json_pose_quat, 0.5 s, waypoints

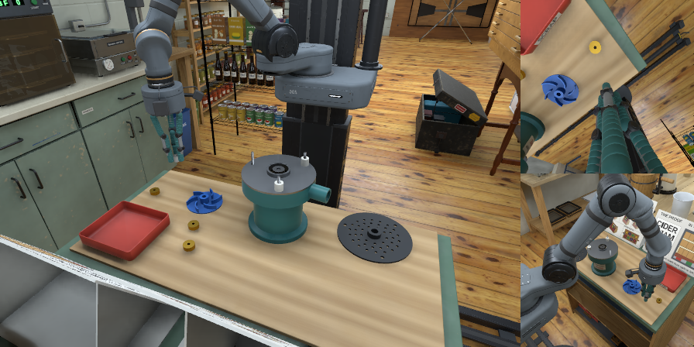R 458 -268 921, -1 2 -100, 0 -100 -2, 16. Base. Camera 1078 255 1334, -78 -34 -52, -38 92 -2
{"arm": {"position": [0.458, -0.268, 0.921], "rotation": [0.008, -1.000, -0.002, 0.004], "gripper": 0.016}, "base": [0.000, 0.000, 0.000]}

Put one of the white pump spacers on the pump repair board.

{"arm": {"position": [0.452, -0.302, 0.843], "rotation": [0.002, -1.000, -0.002, -0.001], "gripper": 0.011}}
